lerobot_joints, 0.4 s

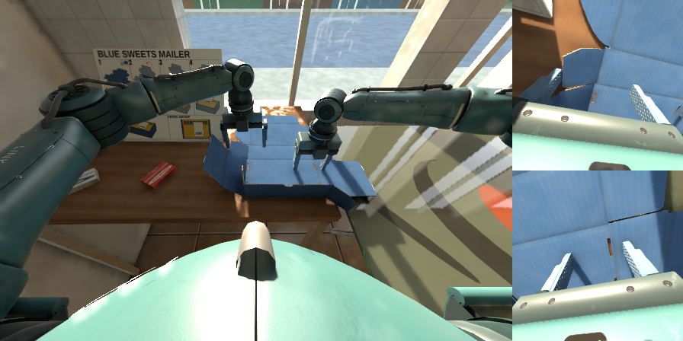R joints 97 38 -109 97 93 -75 57, 480 -171 15, 2 0 -100, 0 -100 0, 79. L joints 89 12 -90 65 91 -87 53, 548 34 53, -1 -5 -100, -1 -100 5, 110. Torso joints 273. Base. Head 0 49. Camera 105 1 419, 66 0 -75, 0 -100 0
{"right_j1.pos": 97.4, "right_j2.pos": 38.3, "right_j3.pos": -108.5, "right_j4.pos": 97.0, "right_j5.pos": 93.4, "right_j6.pos": -74.8, "right_j7.pos": 57.2, "right_grip.pos": 72, "left_j1.pos": 89.0, "left_j2.pos": 11.7, "left_j3.pos": -90.2, "left_j4.pos": 65.3, "left_j5.pos": 91.3, "left_j6.pos": -87.5, "left_j7.pos": 53.1, "left_grip.pos": 100, "t1.pos": 273.4, "forward.pos": 0.0, "left.pos": 0.0, "turn_left.pos": 0.0, "pan.pos": 0.0, "tilt.pos": 48.8}

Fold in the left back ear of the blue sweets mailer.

{"right_j1.pos": 95.7, "right_j2.pos": 38.1, "right_j3.pos": -109.5, "right_j4.pos": 96.6, "right_j5.pos": 92.6, "right_j6.pos": -73.4, "right_j7.pos": 56.6, "right_grip.pos": 72, "left_j1.pos": 85.7, "left_j2.pos": 14.1, "left_j3.pos": -90.6, "left_j4.pos": 66.5, "left_j5.pos": 89.3, "left_j6.pos": -84.6, "left_j7.pos": 51.5, "left_grip.pos": 100, "t1.pos": 272.2, "forward.pos": 0.0, "left.pos": 0.0, "turn_left.pos": 0.0, "pan.pos": -0.1, "tilt.pos": 48.7}
